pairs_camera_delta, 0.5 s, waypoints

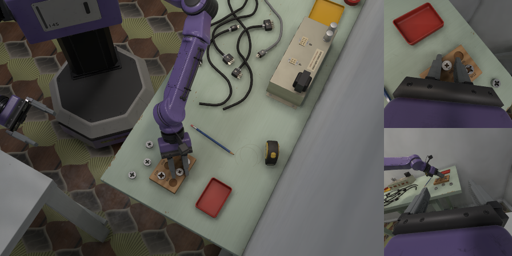R -444 -2 1317, 90 43 -9, -44 87 -22, 94. L -38 136 1387, 13 87 48, -97 20 -10, 31. Camera 1368, 1 -38 -92

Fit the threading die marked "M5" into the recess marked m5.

R: position x=+0 y=+0 z=+0 | L: position x=-4 y=-41 z=-44 rotation rx=+0.2 ry=-0.1 rz=+0.1
